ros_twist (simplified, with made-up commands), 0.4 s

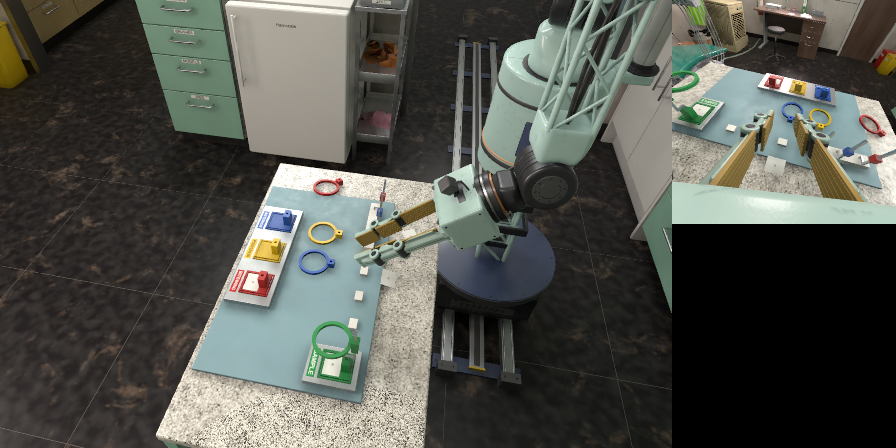R 687 -404 99, 13 -81 -58, -99 -16 0, 42. Base. Camera 1276 -342 788, -67 -15 -73, -21 98 0

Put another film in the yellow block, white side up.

twist: {linear: {x: -0.007, y: 0.131, z: -0.014}, angular: {x: -0.10, y: -0.02, z: -0.29}}
gripper: {position: 0.055}
cmd_vel: {linear: {x: 0.000, y: 0.000}, angular: {z: 0.000}}
